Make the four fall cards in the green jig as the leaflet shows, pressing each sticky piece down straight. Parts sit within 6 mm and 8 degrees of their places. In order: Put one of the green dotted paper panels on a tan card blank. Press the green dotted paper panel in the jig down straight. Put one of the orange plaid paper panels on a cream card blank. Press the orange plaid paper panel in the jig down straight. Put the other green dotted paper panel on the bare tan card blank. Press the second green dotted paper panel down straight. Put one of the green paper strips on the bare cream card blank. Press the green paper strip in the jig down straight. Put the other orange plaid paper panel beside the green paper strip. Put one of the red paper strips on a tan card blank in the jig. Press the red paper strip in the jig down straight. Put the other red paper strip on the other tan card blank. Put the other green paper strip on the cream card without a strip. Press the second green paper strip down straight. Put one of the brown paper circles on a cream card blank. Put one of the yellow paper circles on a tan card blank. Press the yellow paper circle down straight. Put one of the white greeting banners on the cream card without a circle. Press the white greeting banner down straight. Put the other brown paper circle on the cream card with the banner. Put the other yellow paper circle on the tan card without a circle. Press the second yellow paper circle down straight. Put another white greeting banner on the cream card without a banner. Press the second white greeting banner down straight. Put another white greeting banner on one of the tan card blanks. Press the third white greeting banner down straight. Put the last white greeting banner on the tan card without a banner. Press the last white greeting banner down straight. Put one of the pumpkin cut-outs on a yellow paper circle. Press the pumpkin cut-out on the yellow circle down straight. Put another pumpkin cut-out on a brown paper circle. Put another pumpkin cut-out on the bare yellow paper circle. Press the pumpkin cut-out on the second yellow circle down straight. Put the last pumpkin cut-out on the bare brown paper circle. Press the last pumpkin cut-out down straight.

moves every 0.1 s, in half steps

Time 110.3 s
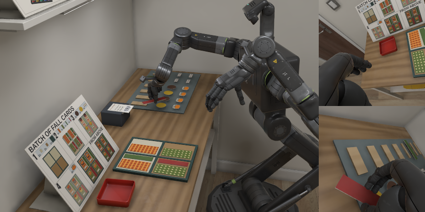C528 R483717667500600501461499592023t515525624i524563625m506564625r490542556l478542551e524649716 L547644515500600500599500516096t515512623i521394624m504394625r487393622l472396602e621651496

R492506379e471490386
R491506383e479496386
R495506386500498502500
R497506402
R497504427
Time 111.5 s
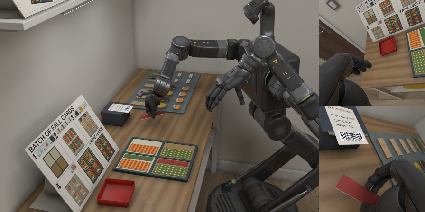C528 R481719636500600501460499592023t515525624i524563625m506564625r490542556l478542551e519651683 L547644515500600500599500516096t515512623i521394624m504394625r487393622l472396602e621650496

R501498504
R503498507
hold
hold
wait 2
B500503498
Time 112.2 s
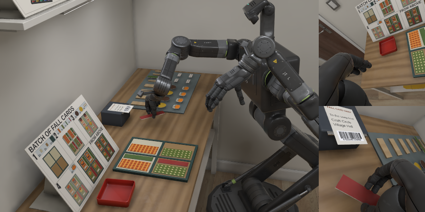C528 R481719636500600501460499592023t515525624i524563625m506564625r490542556l478542551e519651683 L547644515500600500599500516096t515512623i521394624m504394625r487393622l472396602e621650496

B499508494
B497515490
B496521486
B496528481
B496533477
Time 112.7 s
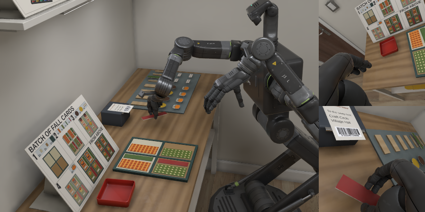C528 R483719634500600501463499593023t515525624i524563625m506564625r490542556l478542551e523651679 L545644511500600500599500513096t515512623i521394624m504394625r487393622l472396602e618651488

B495538474
B494543470
B493548467
B493553464
B492556462
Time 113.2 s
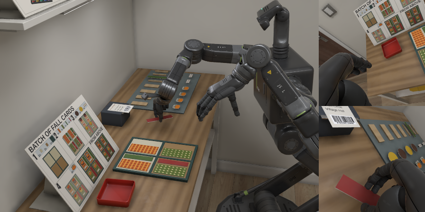C528 R491719626500600501474499597023t515525624i524563625m506564625r490542556l478542551e535651667 L538644497500600500600500501096t515512623i521394624m504394625r487393622l472396602e608650466

B492559460
B492562458
B492564456
B492566454
B492566454
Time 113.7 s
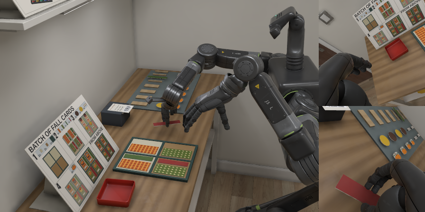C528 R499719616500600501488499599023t515525624i524563625m506564625r490542556l478542551e550651648 L527644481500600500599500487096t515512623i521394624m504394625r487393622l472396602e590650439

B492567454
B492567454
B492565456
B492564456
B492562458
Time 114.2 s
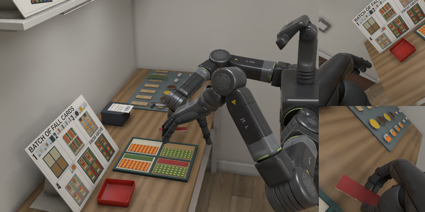C528 R506719600500600501505499600023t515525624i524563625m506564625r490542556l478542551e561651626 L510644463500600500595500470096t515512623i521394624m504394625r487393622l472396602e567650413

B492559459
B493555462
B493551465
B493547468
B494542471
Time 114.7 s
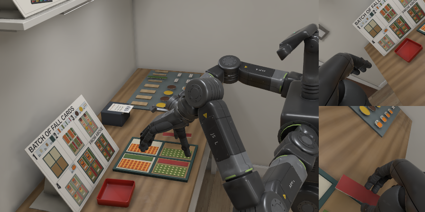C528 R510719590500600501518499598023t515525624i524563625m506564625r490542556l478542551e568651606 L497644452500600500591500458096t515512623i521394624m504394625r487393622l472396602e545650394

B495538474
B496532478
B496527482
B497520486
B498513490
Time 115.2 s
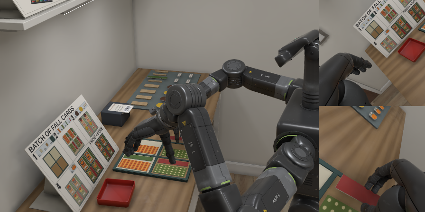C528 R511719582501600501526499596023t515525624i524563625m506564625r490542556l478542551e570651595 L486644446500600500587500451096t515512623i521394624m504394625r487393622l472396602e532650385

B499507495
hold
hold
hold
hold
